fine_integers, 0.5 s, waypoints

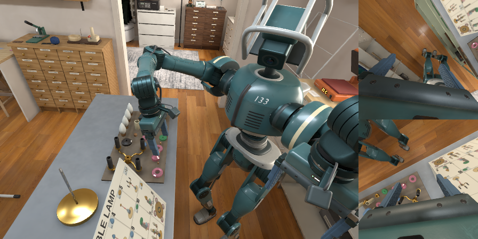R 450 -54 272, -15 18 -97, 74 67 1, 89. L 370 348 401, 0 0 -100, 0 -100 0, 110. Base. Camera 689 381 763, -46 -64 -62, -84 55 5
45014,-5374,27224,-11874,-26730,-1502,8900,37010,34827,40141,31411,20,9,11000,0,0,0

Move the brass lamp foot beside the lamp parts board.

49362,-9689,24577,-18428,-21366,-3722,7966,36996,34829,40156,31416,20,9,11000,-16,-2,1
